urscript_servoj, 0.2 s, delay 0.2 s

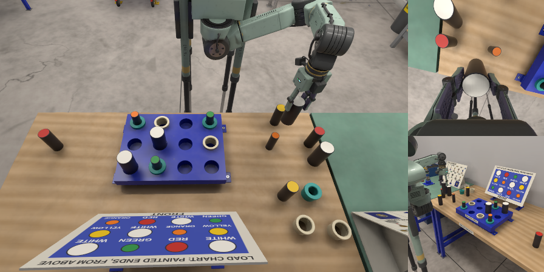R joints -94 112 69 103 -117 -103 -31, 577 266 197, 0 0 -100, 26 -96 0, 49. Torso joints 617. Base. Camera 1078 -81 770, -54 3 -84, 2 100 3
servoj([-1.6461, 1.9597, 1.2101, 1.7965, -2.0412, -1.8060, -0.5464])
rq_move(151)
set_torso([0.617])
set_base([0.000, 0.000, 0.0000])

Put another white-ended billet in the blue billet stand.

servoj([-1.4979, 1.9838, 1.1228, 1.8916, -2.1190, -1.8219, -0.8273])
rq_move(172)
set_torso([0.619])
